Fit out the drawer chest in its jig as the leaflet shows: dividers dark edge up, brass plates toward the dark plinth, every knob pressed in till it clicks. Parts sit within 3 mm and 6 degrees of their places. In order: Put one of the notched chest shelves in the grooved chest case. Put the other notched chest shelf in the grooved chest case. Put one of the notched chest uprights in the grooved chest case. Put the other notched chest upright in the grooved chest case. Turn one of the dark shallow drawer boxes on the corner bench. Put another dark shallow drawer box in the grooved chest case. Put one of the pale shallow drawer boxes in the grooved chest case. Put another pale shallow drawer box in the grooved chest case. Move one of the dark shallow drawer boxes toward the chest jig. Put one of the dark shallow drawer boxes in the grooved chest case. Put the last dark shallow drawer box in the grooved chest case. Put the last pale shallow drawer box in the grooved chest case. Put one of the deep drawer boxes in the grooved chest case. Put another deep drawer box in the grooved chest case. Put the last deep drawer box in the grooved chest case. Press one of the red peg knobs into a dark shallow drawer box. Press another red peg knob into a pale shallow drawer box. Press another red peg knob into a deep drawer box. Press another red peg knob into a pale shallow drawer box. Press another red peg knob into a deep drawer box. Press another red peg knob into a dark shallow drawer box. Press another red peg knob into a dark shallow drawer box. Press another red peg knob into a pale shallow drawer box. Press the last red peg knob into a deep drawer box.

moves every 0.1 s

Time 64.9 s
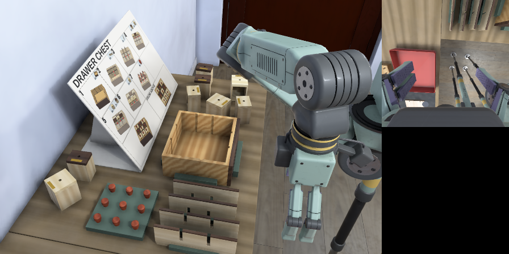C541 R545622341500600500513500599120e530596423

hold
B504497499
B514490495
B528480490
B539472486
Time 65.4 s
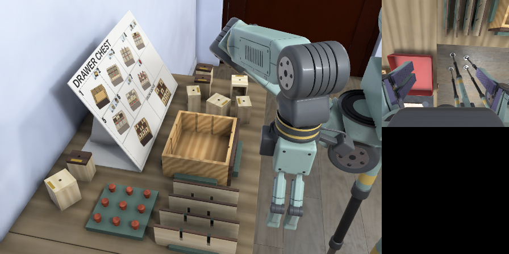C541 R538622349500600500515500599120e526596429

B544468485
B544468485
B537472487
B525481491
B512491496
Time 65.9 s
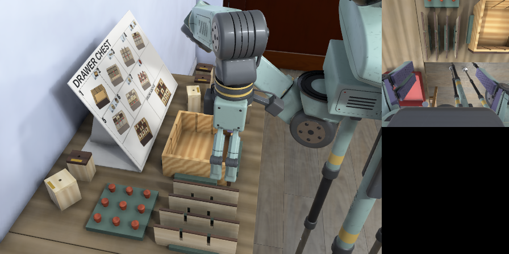C541 R519622372500600500520500598120e510596453

hold
hold
hold
hold
hold
hold
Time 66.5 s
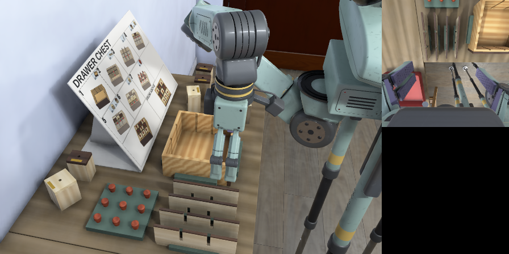C541 R519622371500600500519500598120e510596453

R497508496500500500460
R492517491500500500460
R486529485500500500460
R483536481500500500460
R481541478500500500460
